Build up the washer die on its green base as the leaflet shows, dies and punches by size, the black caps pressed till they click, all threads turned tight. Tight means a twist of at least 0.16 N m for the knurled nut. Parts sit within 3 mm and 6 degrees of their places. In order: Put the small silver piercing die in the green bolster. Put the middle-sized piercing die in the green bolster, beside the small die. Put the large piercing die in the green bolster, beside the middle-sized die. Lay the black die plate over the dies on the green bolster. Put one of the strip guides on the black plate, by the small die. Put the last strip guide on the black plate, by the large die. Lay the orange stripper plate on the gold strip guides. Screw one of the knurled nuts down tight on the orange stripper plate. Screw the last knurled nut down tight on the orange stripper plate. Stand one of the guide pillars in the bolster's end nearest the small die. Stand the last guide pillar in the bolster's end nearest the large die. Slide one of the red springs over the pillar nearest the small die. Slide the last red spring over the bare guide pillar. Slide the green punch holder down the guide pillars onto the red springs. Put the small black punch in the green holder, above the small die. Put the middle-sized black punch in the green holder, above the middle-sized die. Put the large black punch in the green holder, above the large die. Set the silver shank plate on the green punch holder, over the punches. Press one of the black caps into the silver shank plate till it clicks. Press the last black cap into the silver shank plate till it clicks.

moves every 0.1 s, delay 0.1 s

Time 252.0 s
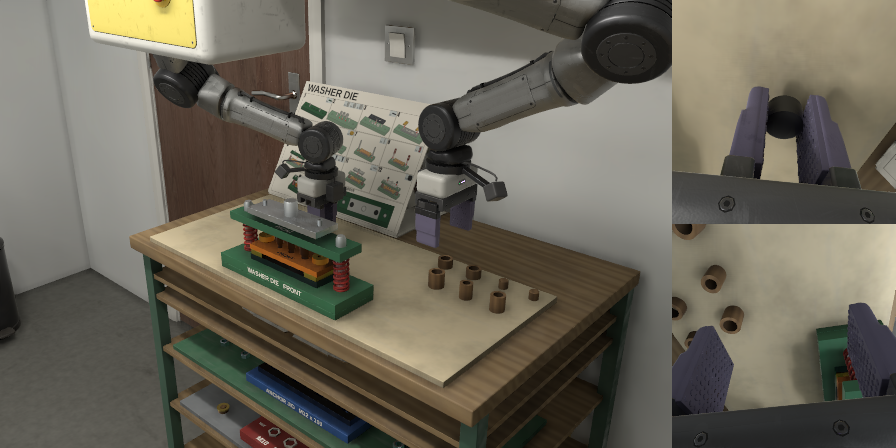C523 R542618510500600500431500427080e583528454 L490644588500600500569500573023e418575619

L501458446
L500458446e519506487
L500459446
L501458446
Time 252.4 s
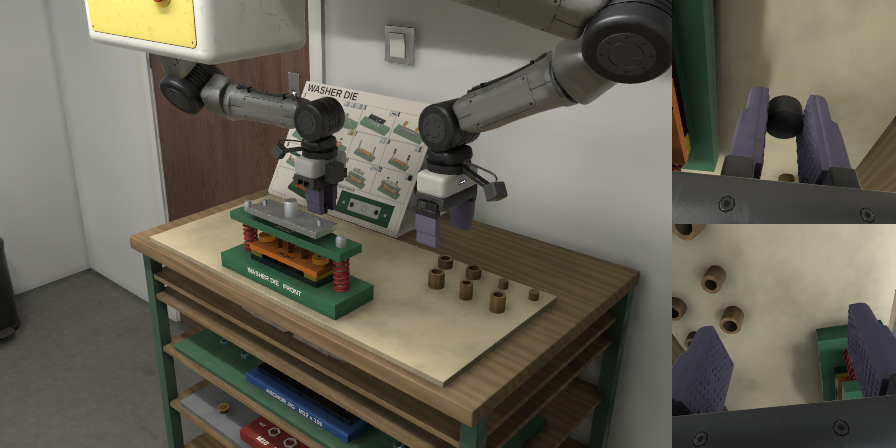C523 R542618510500600500431500427080e583528454 L490629569500600501569499573023e423577615

L501460445
L500473442
L500487442
L500500452
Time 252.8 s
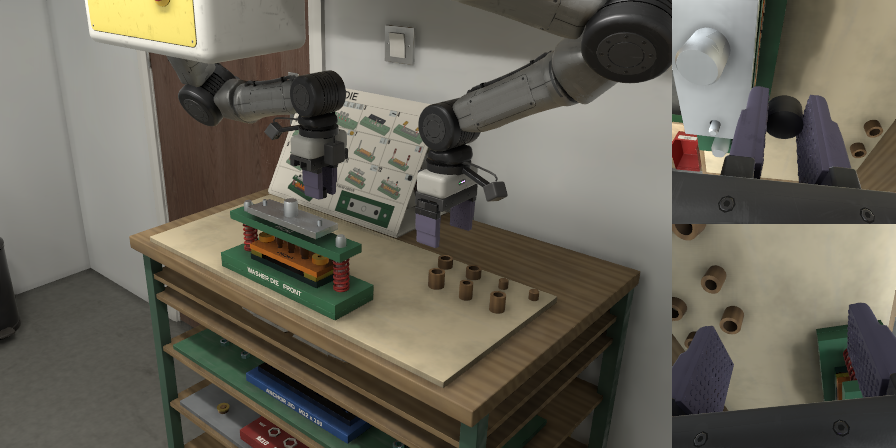C523 R542618510500600500431500427080e583528454 L490613543500600500569500573023e437583600

L500507467
L500507484
hold
hold
